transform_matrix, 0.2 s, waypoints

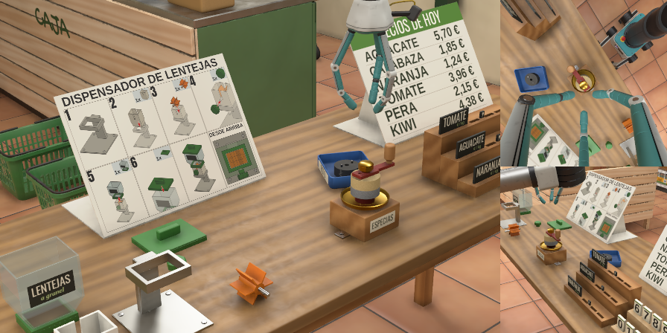R 518 -78 266, 0 0 -100, -29 96 0, 39, tips 0 -26 199, 23 13 200, -22 14 199. Camera -355 1088 818, 65 -63 -43, -71 -71 -3
matrix: -0.956 -0.294 -0.002 0.518 -0.294 0.956 0.002 -0.078 0.002 0.002 -1.000 0.266; gripper: 0.039; thumb: 0.000 -0.026 0.199; index: 0.023 0.013 0.200; middle: -0.022 0.014 0.199

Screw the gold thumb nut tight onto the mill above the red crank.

done
